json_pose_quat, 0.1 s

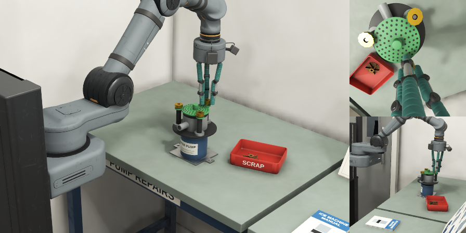R 639 11 181, 0 0 -100, -32 95 0, 23. Base. Camera -686 -1116 912, 66 63 -42, 70 -72 2
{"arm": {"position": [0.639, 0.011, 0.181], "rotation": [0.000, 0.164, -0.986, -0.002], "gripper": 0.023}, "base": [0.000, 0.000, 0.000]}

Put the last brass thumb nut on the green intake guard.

{"arm": {"position": [0.639, 0.011, 0.180], "rotation": [0.000, 0.173, -0.985, -0.002], "gripper": 0.034}}
